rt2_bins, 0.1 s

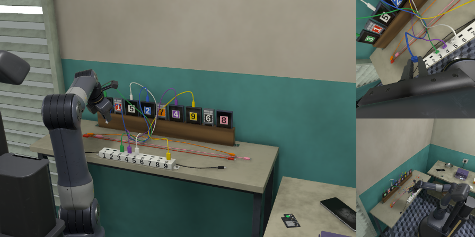R 466 111 1022, 55 2 -84, -37 -89 -26, 15. Base. Camera -868 -686 1639, 87 32 -38, 34 -94 -2

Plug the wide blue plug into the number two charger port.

0 126 124 118 117 124 137 255 128 128 128
